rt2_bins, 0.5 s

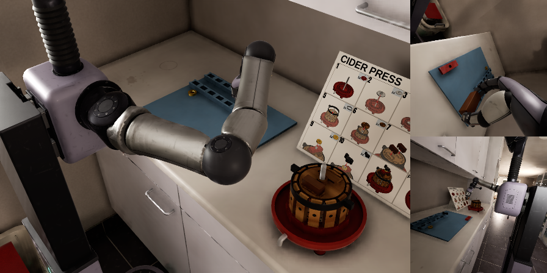R 420 -198 202, 28 -13 -95, 2 99 -13, 46, tips 13 10 105, 20 68 105, 5 68 105, -9 36 48. Base. Camera -233 -891 868, 46 63 -63, 78 -63 -7

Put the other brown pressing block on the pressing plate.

0 128 130 128 128 128 128 158 128 128 128 128 128 128 128 128 128 128 128 128 128 107 128
